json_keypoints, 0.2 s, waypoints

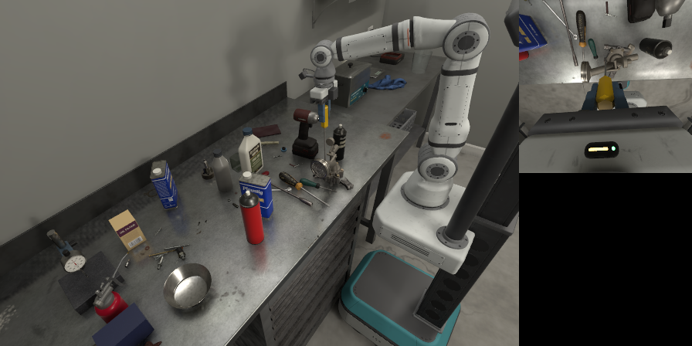R 433 130 316, -7 0 -100, 5 -100 0, 25. Base. Camera -59 950 853, 56 -53 -64, -74 -67 -10
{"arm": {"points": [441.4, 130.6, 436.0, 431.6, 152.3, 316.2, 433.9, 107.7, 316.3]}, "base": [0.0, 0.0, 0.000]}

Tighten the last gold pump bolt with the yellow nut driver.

{"arm": {"points": [441.2, 130.3, 435.7, 431.7, 147.3, 316.0, 433.4, 112.3, 316.0]}}
